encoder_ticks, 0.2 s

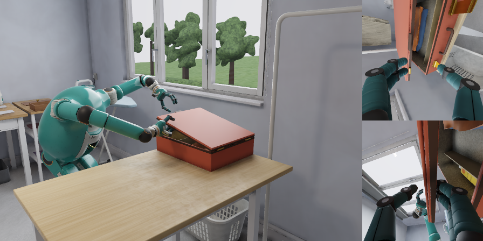R joints 116 57 -106 66 -136 -54 70, 691 -35 195, 23 97 6, -22 11 -97, 20, tips 0 -19 145, 12 18 146, -12 18 147. L joints 111 99 -65 128 -110 55 -127, 574 234 230, 75 -23 -61, -59 17 -79, 61, tips 0 39 145, 12 -38 147, -12 -38 147. Torso joints 353. Base. Camera 1332 -1538 624, -35 90 -25, 93 36 -1
3371,2691,844,2801,499,1439,2845,20,0,-19,145,12,18,146,-12,18,147,3309,3169,1314,3507,798,2672,602,61,0,39,145,12,-38,147,-12,-38,147,353,0,0,2048

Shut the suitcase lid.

3371,2691,844,2801,500,1439,2846,17,0,-19,145,12,17,146,-12,13,145,3303,3119,1317,3480,757,2660,607,61,0,40,146,12,-38,147,-12,-38,146,353,0,0,2048
